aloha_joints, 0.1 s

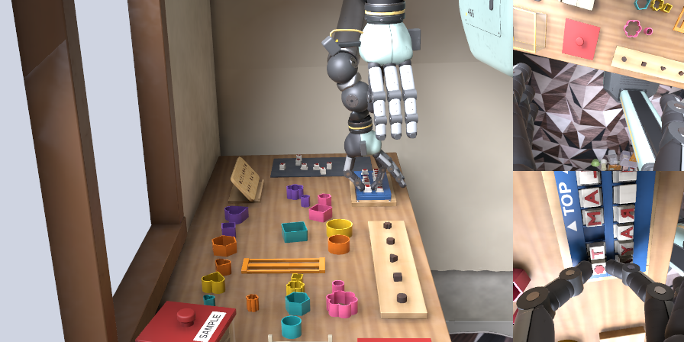R joints 75 58 -120 120 -59 -22 -23, 300 -289 46, -11 -1 -99, -98 16 11, 11, tips 0 -14 144, 23 87 140, 0 14 147, -23 87 141. L joints -14 134 16 125 -60 32 -124, 416 356 409, 0 0 -100, 0 -100 0, 126, tips 0 76 145, 23 -74 147, 0 -74 147, -23 -74 147. Torso joints 800. Base. Camera 688 1465 726, -6 -94 -33, -100 8 -5
[-0.242, 2.345, 0.278, 2.181, -1.047, 0.563, -2.167, 1.00, 0.000, 0.076, 0.145, 0.023, -0.074, 0.147, 0.000, -0.074, 0.147, -0.023, -0.074, 0.147, 1.310, 1.014, -2.100, 2.098, -1.026, -0.392, -0.408, 0.09, 0.000, -0.014, 0.144, 0.023, 0.087, 0.140, 0.000, 0.014, 0.147, -0.023, 0.087, 0.141, 0.800, 0.000, 0.000, 0.000]

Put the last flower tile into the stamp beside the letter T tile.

[-0.245, 2.347, 0.279, 2.178, -1.046, 0.563, -2.168, 1.00, 0.000, 0.076, 0.145, 0.023, -0.074, 0.147, 0.000, -0.074, 0.147, -0.023, -0.074, 0.147, 1.310, 1.016, -2.099, 2.094, -1.020, -0.389, -0.418, 0.10, 0.000, -0.015, 0.144, 0.023, 0.087, 0.141, 0.000, 0.015, 0.147, -0.023, 0.087, 0.141, 0.800, 0.000, 0.000, 0.000]
